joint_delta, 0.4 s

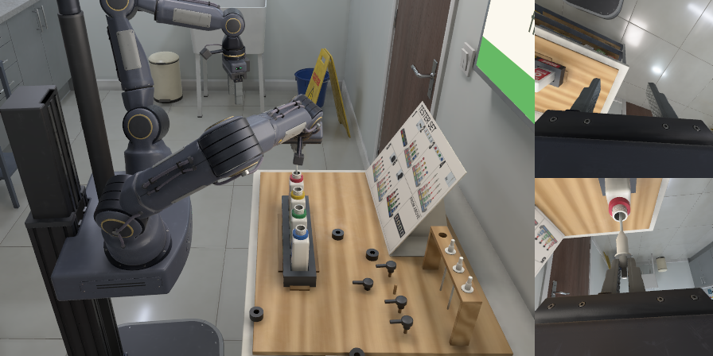R joints 12 45 53 93 -24 44 -43, 479 75 251, 6 68 -73, -100 9 1, 10. L joints -9 -8 -15 109 -22 78 12, 320 329 295, 0 0 -100, -23 97 0, 67. Torso joints 539. Base. Camera 292 -1119 907, 7 84 -53, 100 -9 0

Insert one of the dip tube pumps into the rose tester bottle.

R512536484528464451501490 L500500499502500498500500 T501
